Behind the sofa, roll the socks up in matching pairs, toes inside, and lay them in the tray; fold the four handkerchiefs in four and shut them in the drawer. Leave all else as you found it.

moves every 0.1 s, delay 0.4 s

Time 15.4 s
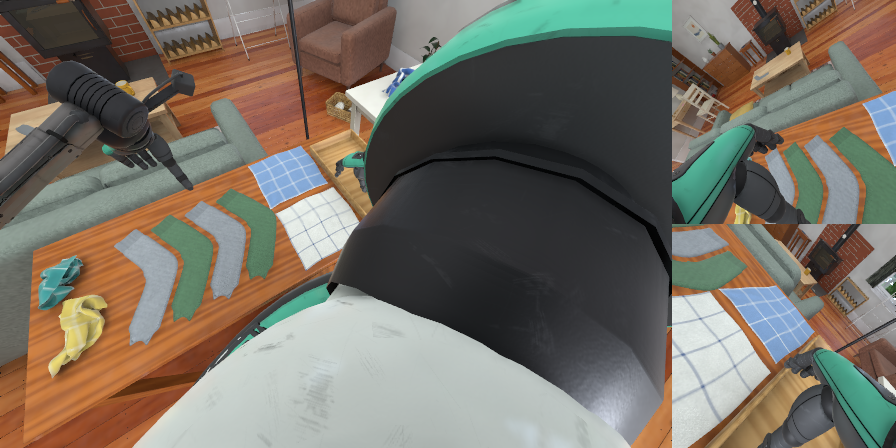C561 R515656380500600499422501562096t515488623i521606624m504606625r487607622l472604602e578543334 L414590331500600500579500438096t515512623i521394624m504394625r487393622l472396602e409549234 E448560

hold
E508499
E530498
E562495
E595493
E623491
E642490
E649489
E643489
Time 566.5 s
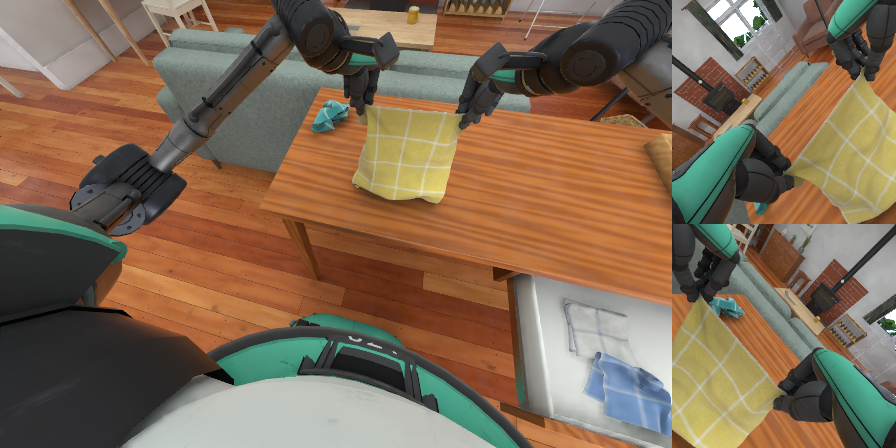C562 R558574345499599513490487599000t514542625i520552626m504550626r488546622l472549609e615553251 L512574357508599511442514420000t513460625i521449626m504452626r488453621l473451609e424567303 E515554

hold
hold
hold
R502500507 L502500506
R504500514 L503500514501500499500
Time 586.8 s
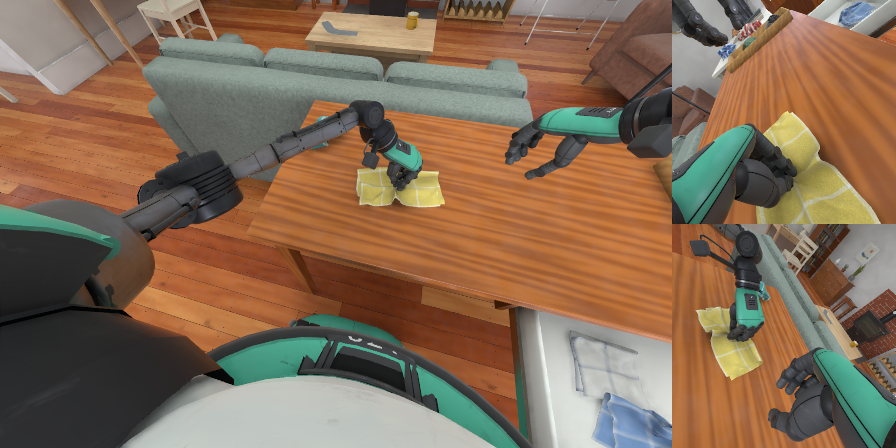C561 R587585326498600505451495587026t515526625i521568625m504567625r488568622l473570609e626544223 L539623346502600501401502513000t512460623i523452625m503451625r487453622l472451609e446571305 E515554

L500491500t507480492
L500491500
L499492500499501500500i500514494
hold
hold
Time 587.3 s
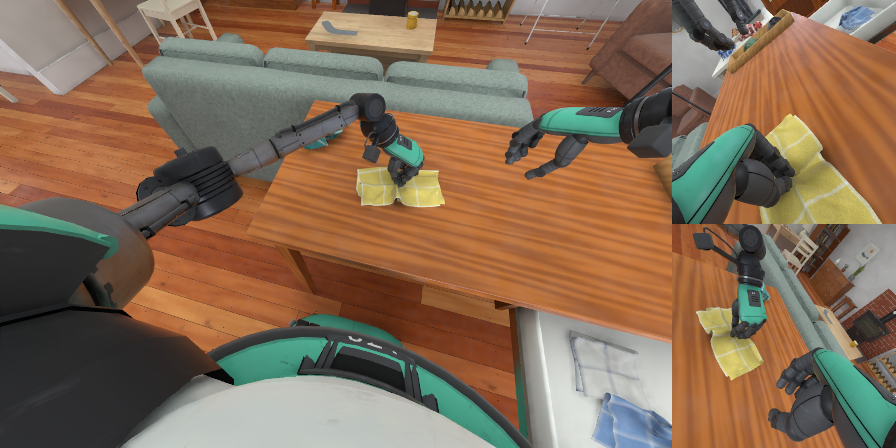C561 R587585326498600505451495587026t515526625i521568625m504567625r488568622l473570609e626544223 L539619346501600500401502513000t510460623i519451625m503451626r487453622l472451609e446570306 E515554

Li496507497
Lm501508496
hold
Li497508496
L500500499i497509496
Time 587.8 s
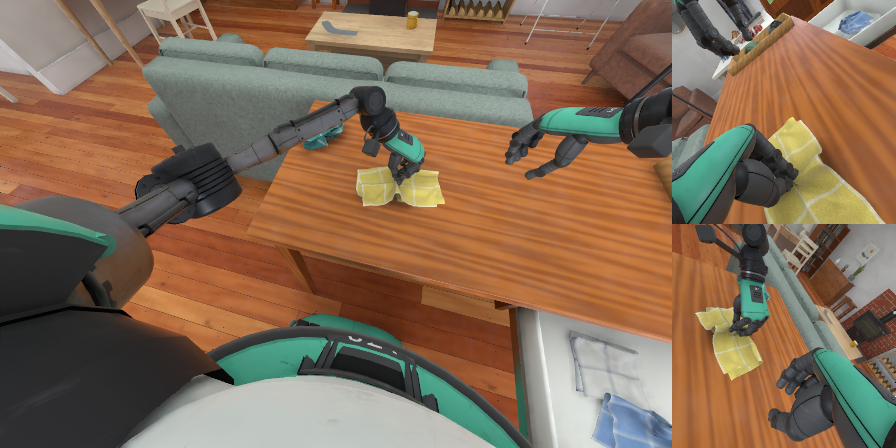C561 R587585326498600505451495587026t515526625i521568625m504567625r488568622l473570609e626544223 L539617346502600499401502514000t511460623i524457623m503450626r487453622l472451609e446569306 E515554

L501504499
L501509499501499500500m502509496
L501512499i501512495
L500511499501500500500
L500507499
hold
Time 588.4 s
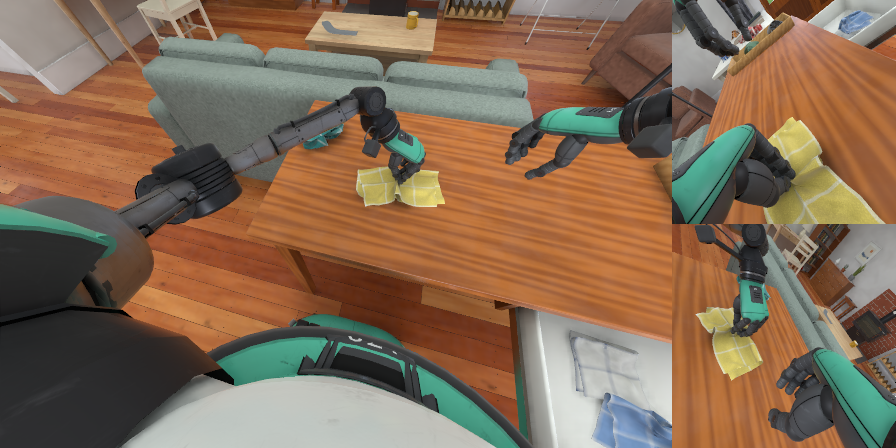C561 R587585326498600505451495587026t515526625i521568625m504567625r488568622l473570609e626544223 L539617346502600499401502514000t509459623i519454624m502450626r487453622l472451609e446569306 E515554

L500500500
hold
hold
hold
L500501500
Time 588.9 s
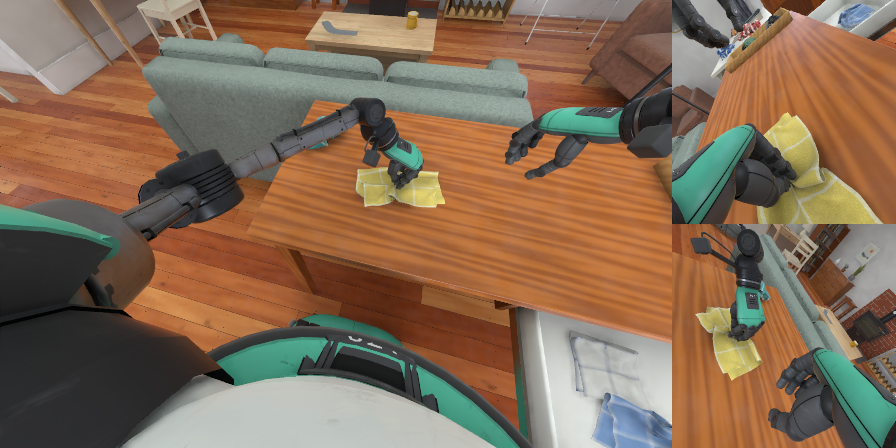C561 R587585326498600505451495587026t515526625i521568625m504567625r488568622l473570609e626544223 L539622346501600500401501513000t509459623i520455624m502449627r487453622l472451609e446571305 E515554

hold
L500501500
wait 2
Lt508484494i499506497m502507495r500498500l500498501
Lt507498499i500493502m501495499r500493500l498490502
Lt506514501i501478503m501485499r498476502l499480501
Lt506520502i501475502m501483499r499477500l500478500
Lt505522502i500477500m501487499r501483499
Lt501511501i500488499m501491499r502493498l502493499
Lt500503500l501497499
Li500499500m500497500r500499500
hold
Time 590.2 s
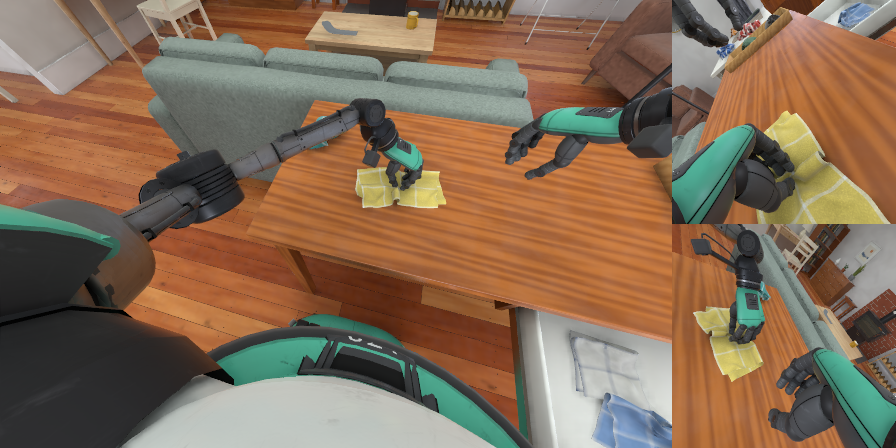C561 R587585326498600505451495587026t515526625i521568625m504567625r488568622l473570609e626544223 L539622346501600500401501513007t513464623i521444626m503440626r486439623l471437611e446571305 E515554

Li500501500
L500500500
L500501500
hold
L500501499
hold
L499502500
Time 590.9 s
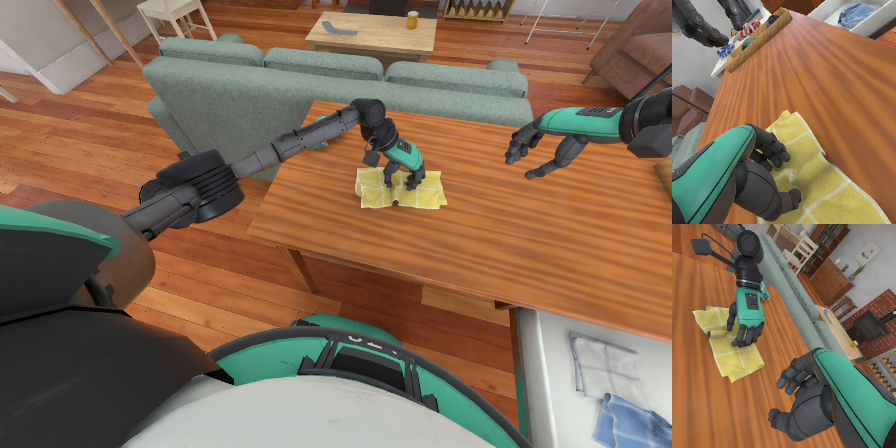C561 R587585326498600505451495587026t515526625i521568625m504567625r488568622l473570609e626544223 L539622346501600500401501513036t515479624i521428625m504428625r487427621l472425609e446571305 E515554

hold
L500501500
L500501500
hold
hold
Lt501499500
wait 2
L503489500
L507479499
L512479499500500499500
L515486498
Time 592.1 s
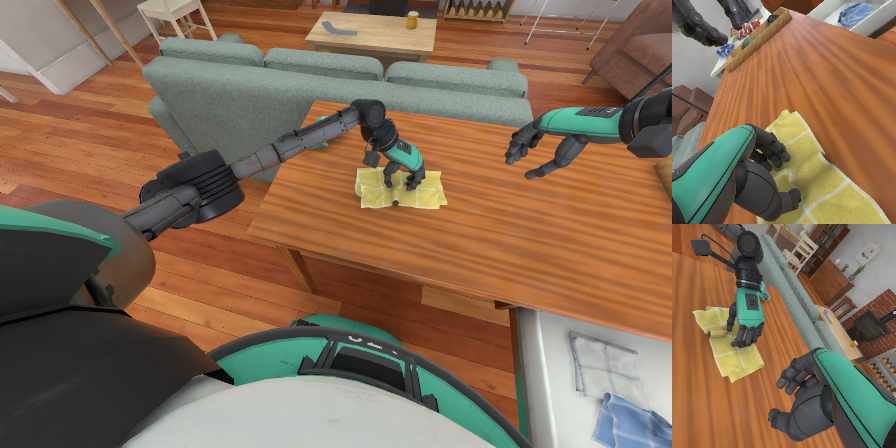C561 R587585326498600505451495587026t515526625i521568625m504567625r488568622l473570609e626544223 L539623346501600500401501513036t515479624i521428625m504428625r487427621l472425609e446571305 E515554

L518491498
L522493497t500501500
L526496495
L528497495
L518498497
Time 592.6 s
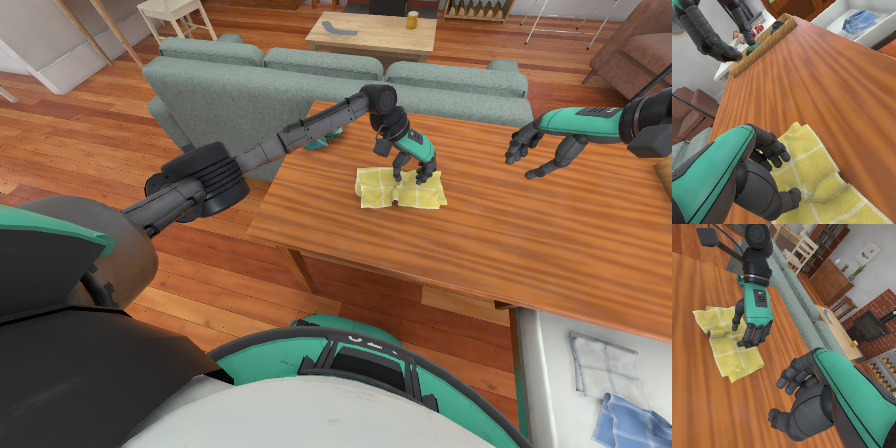C561 R587585326498600505451495587026t515526625i521568625m504567625r488568622l473570609e626544223 L545615346502600500401502513035t515478624i521428625m504428625r487427621l472425609e449569307 E515554

L506499499
hold
hold
R512507497500496500500 L507504500500498500500t500502500i500498500m500498500r500498500l500498500
R526515494500491500500 L514510500500496500500
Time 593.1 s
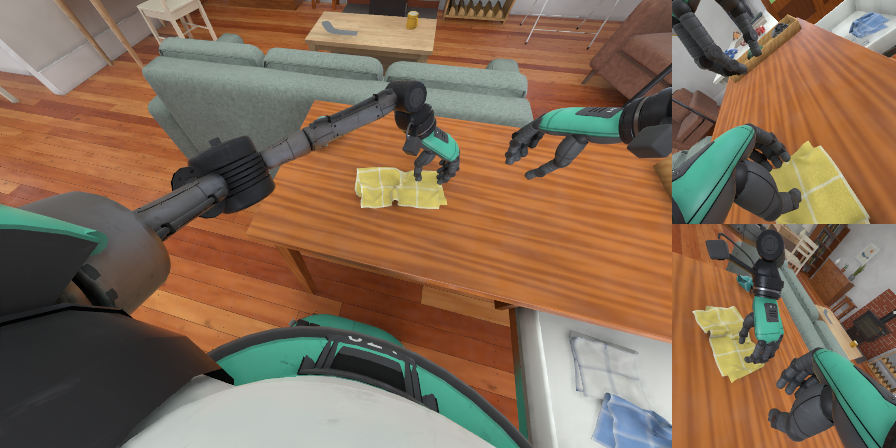C561 R587585326498600505451495587026t515526625i521568625m504567625r488568622l473570609e626544223 L556613344502600500401502513036t515479624i521428625m504428625r487427621l472425609e460566307 E515554

R532518492500489501500 L514515499500496500500
R530516492500489500500 L507516499
R518509495500493500500 L502511500
R506502499500497500500 L500504500
hold
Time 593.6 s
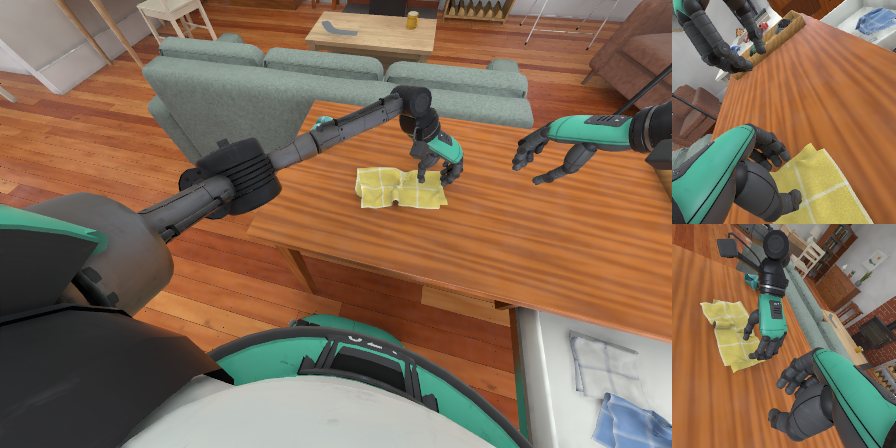C561 R593589325497600504444495583026t515526625i521568625m504567625r488568622l473570609e626544222 L560616344502600500400502510039t515481624i521426625m504426625r487426621l472423609e463566306 E515554

hold
hold
hold
L500502500500499500500
L501505499
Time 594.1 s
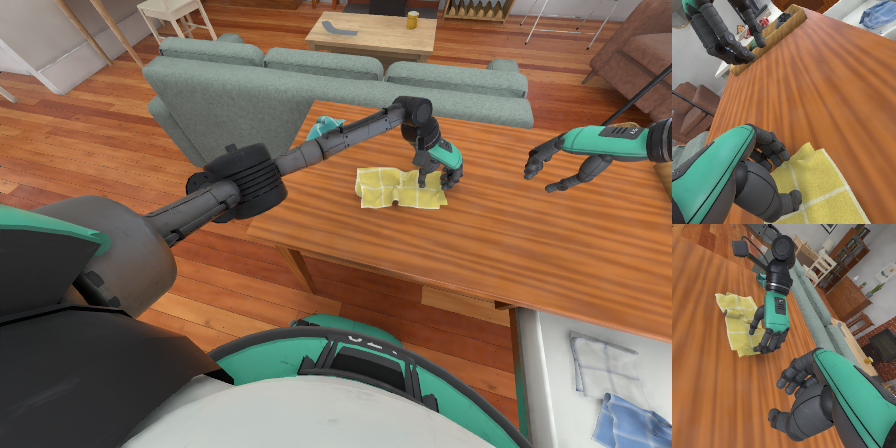C561 R600593323496600504437494577026t515526625i521568625m504567625r488568622l473570609e626545220 L561620344502600500400502509040t515481624i521426625m504426625r487425621l472423609e466568304 E515554

L501504499
hold
hold
hold
L500501500
